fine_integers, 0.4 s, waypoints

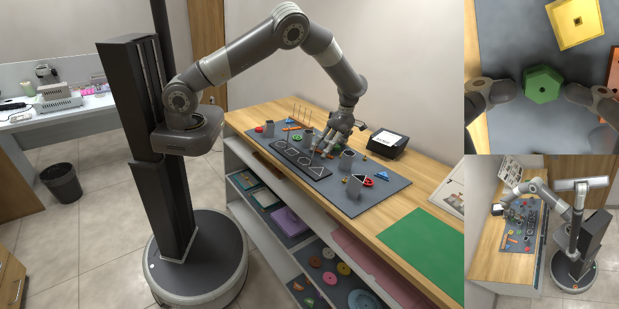R 648 259 17, 0 0 -100, -69 -72 0, 48, tips 0 -37 158, 30 125 157, 0 34 160, -30 125 157. Base. Camera 406 -704 605, -20 79 -58, 97 23 -2
64837,25866,1713,29101,-11740,-27,4807,0,-3700,15845,3034,12467,15678,0,3437,16047,-3034,12481,15666,0,0,0

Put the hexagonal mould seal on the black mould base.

64795,25841,1061,29114,-11742,-6,4860,0,-3717,15850,3034,12408,15665,0,3465,16057,-3034,12453,15619,1,0,4
